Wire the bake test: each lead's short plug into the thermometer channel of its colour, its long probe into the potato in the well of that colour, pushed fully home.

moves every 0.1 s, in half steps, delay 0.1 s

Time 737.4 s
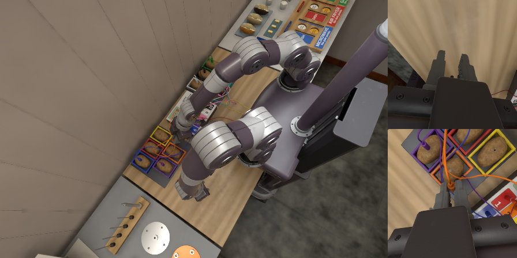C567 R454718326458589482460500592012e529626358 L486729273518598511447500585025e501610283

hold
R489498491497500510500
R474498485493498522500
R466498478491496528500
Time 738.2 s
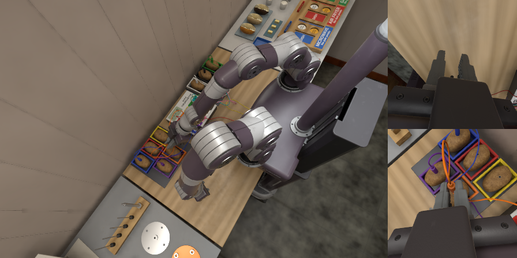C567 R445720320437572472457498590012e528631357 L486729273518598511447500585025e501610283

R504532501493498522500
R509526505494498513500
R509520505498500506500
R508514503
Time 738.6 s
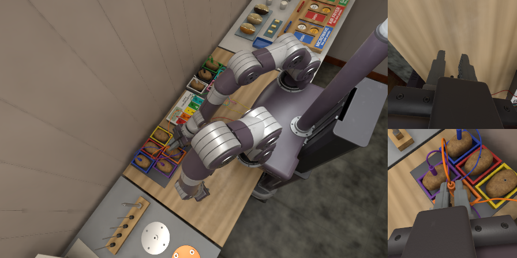C567 R445727320428562468456496590012e526637356 L486729273518598511447500585025e501610283

R506510502
R504508501
R504508501
R503508502
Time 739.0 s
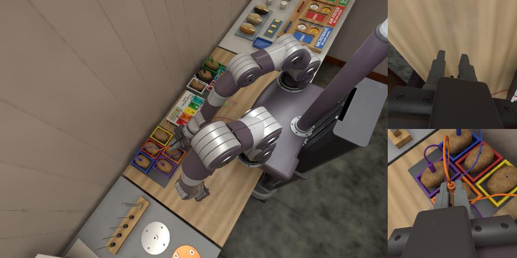C567 R446729320428562468457496590012e526639355 L486729273518598511447500585025e501610283

R502506501
hold
hold
R502500501
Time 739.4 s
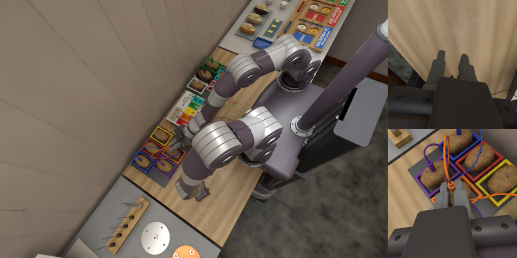C567 R446730320428561468457496590012e525640355 L486729273518598511447500585025e501610283

R503494500
R506494499
R513496500
R520498500
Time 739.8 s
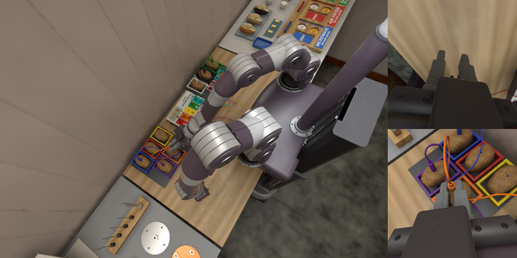C567 R447729319428562468456496590012e526639355 L486729273518598511447500585025e501610283

R522498502
R520498500
R518500499
R514500498
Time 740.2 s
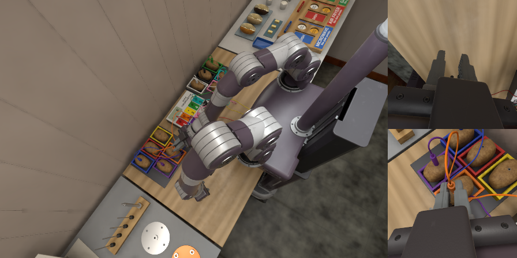C567 R451729319428562468457496590012e528637355 L486729273518598511447500585025e501610283

hold
R499492502
R490486503
R480490502
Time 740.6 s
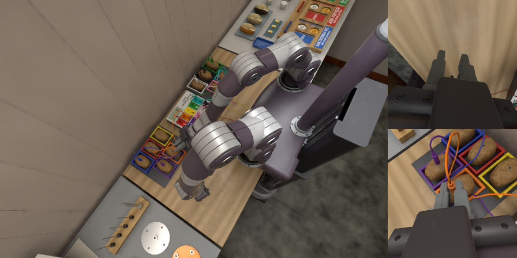C567 R451728319428562468456496590012e528637354 L486729273518598511447500585025e501610283

R475496503
R479498504
R488502503
R496506502
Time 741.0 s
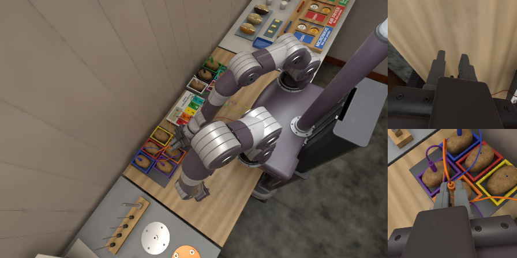C567 R446728320428562468457496590012e526638355 L486729273518598511447500585025e501610283

R502508501
R504508501
R503508500
hold
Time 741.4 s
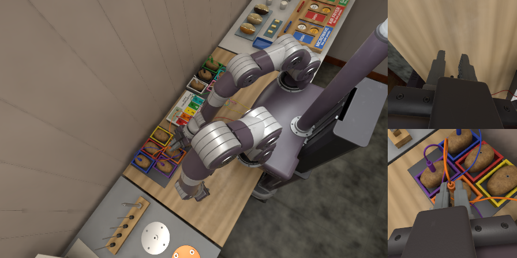C567 R446730320428561468457496590012e526639355 L486729273518598511447500585025e501610283

hold
hold
R503498502
R503490502
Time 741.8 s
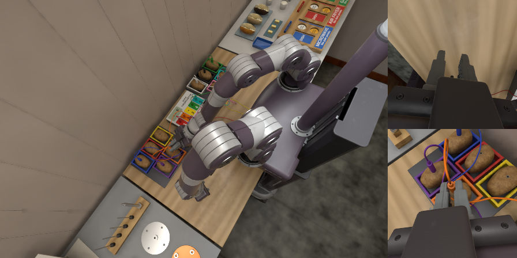C567 R446730320428561468457496590012e526640355 L486729273518598511447500585025e501610283

R504488501
hold
R506498502
hold
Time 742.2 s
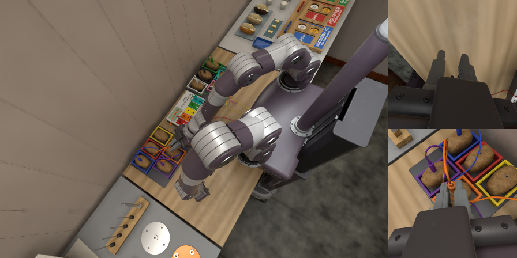C567 R446728320428562468457496590012e526638355 L486729273518598511447500585025e501610283

R502504501
R502508501
R502508501
R502506501
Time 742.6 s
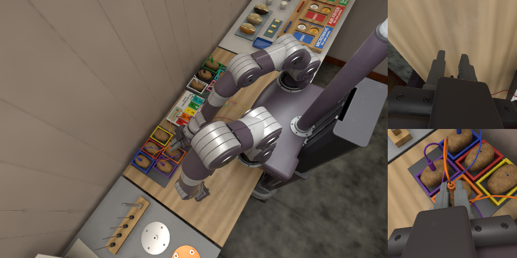C567 R446730320428562468457496590012e526639355 L486729273518598511447500585025e501610283

hold
hold
R502504501
hold
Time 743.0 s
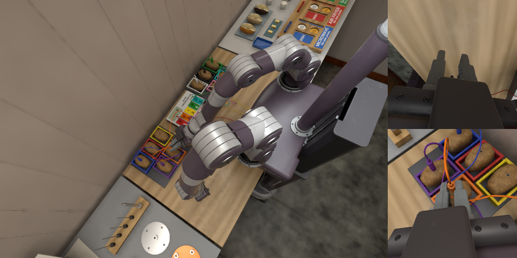C567 R446730320428561468457496590012e526639355 L486729273518598511447500585025e501610283

hold
R503504502
R502500501
R503502502
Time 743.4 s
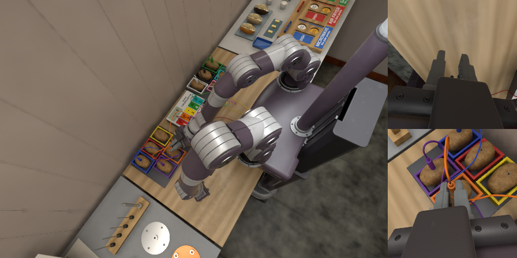C567 R447731320428562468457496590012e526640355 L486729273518598511447500585025e501610283

R502504501
hold
hold
hold
R502506501
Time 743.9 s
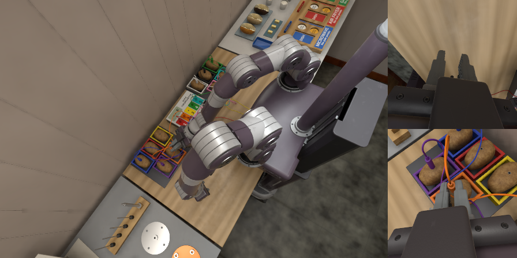C567 R447732320428562468457496590012e525640355 L486729273518598511447500585025e501610283

R502514501
R504522501
R504532501
R506540502
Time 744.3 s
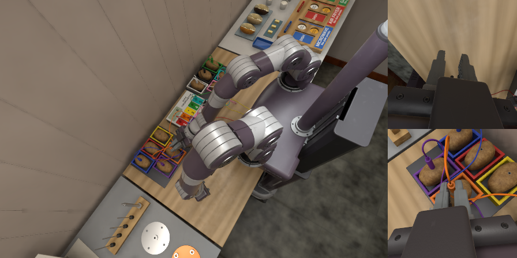C567 R447732320427560468457496590012e525641355 L486729273518598511447500585025e501610283

R508548503
R506546505
R511542506
R512534504
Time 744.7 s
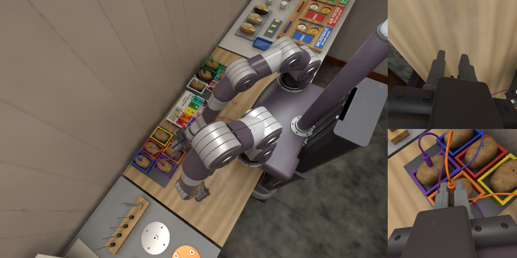C567 R446736320426559467457496590012e524645354 L486729273518598511447500585025e501610283

R510526503
R508512503
R508500503
R508496503
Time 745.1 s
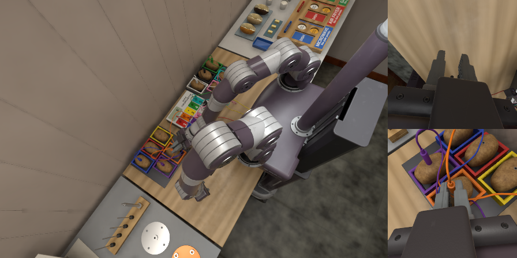C567 R446738320426560468457496590012e523646354 L486729273518598511447500585025e501610283

hold
hold
hold
R502498501500500500514
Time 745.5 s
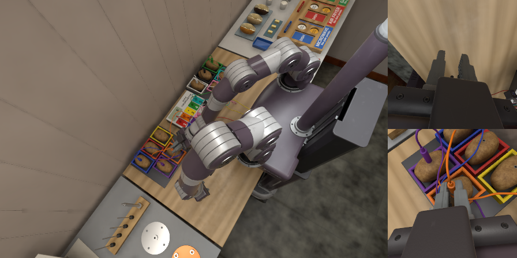C567 R447737320428562468456496590012e524645354 L486729273518598511447500585025e502610283

hold
hold
hold
hold
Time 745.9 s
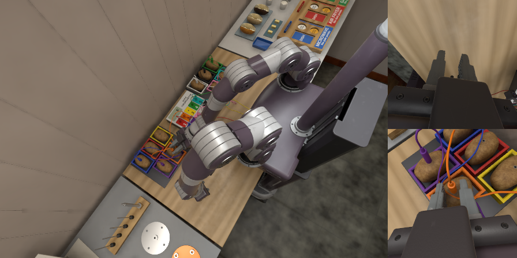C567 R447737320428562468456496590026e524645354 L486729273518598511447500585025e502610283

hold
hold
Re492494494 Le500502500
hold
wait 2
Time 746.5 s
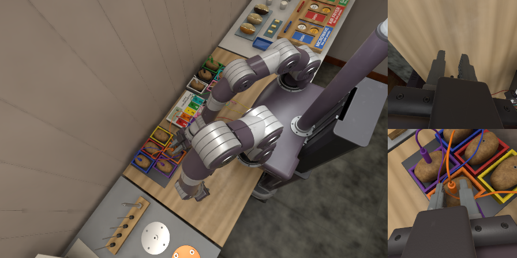C567 R447737320428562468456496590026e523644354 L486729273518598511447500585025e502610283

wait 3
R504494501
R515478510502500494500
R528462519504502488500 L503496505
R548452536507504485500 L511484531501506498500
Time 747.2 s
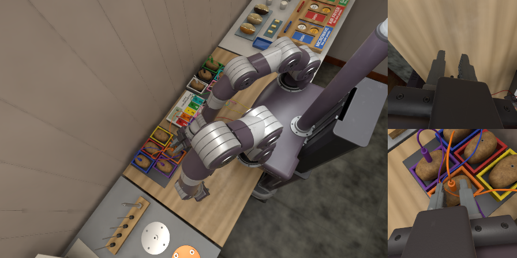C567 R449734321430564469456496590026e524642354 L486729273518598511447500585025e502610283

R563450552508506481500 L519474560505512497500
R572456564509508476500 L524474585508520493500
R575466572509508476500 L527480598507528491500
R576476578509510476500 L527488598506534492500
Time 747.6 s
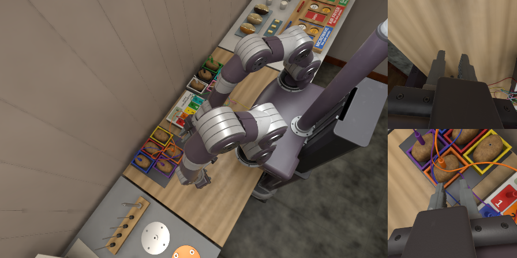C567 R463725333439575476460497592026e531626360 L489725288523597512457499590025e504607290

R578482579510512475500 L525492591506536492500
R579488580508514473500 L524494583506536492500
R580492583508516473500 L523496577506536492500
R580496586508516473500 L523498574505536491500
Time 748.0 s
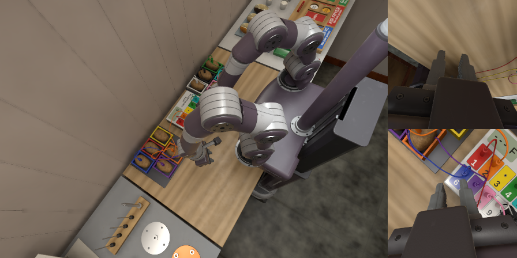C567 R479722350452587486468498595026e540614368 L494723307531595507483498599025e505605302

R575498582505516474500 L520498569503534492500
R554500563505514481500 L514498550502526494500
R535502543504510488500 L511498531502516497500
R526504531503508490500 L508500522502512497500
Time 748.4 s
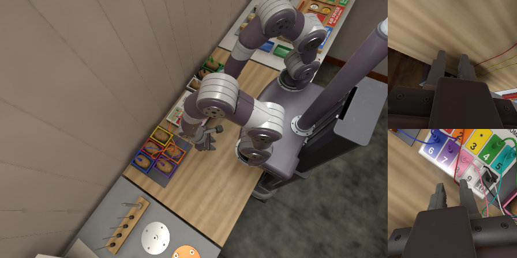C567 R493721364465593493478500598026e545607374 L497723319537593500506498600025e504606312

R526502525502508491500 L507500521502510497500
R526502528502508491500 L507500521501510498500
R525502530502508491500 L508498522500510497500
R533502539503510490500 L511498531500514497500
